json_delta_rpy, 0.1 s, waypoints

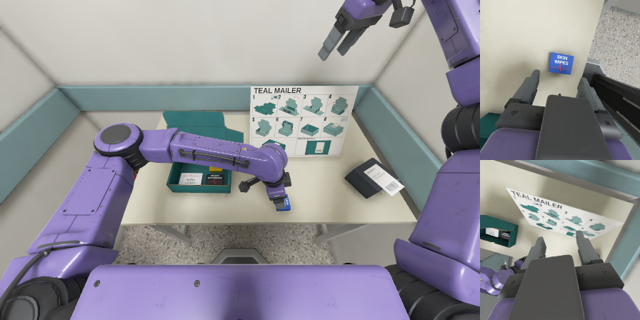R 627 -263 417, 28 14 -95, 45 -89 0, 62. L 343 -133 90, 1 -31 -95, -100 -4 0, 78. Base. Head 0 55. Camera 122 -1 609, 57 0 -82, 0 -100 0

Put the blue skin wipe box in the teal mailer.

{"right": {"position": {"x": 0.4, "y": -0.3, "z": -0.5}, "rotation": {"roll": -0.1, "pitch": 0.1, "yaw": -0.3}}, "left": {"position": {"x": -0.5, "y": -12.5, "z": -34.9}, "rotation": {"roll": -0.2, "pitch": -0.3, "yaw": 0.5}}, "base": {"forward": 0.1, "left": 0.0, "turn_left": 0.0}, "head": {"pan": 0.4, "tilt": -0.1}}
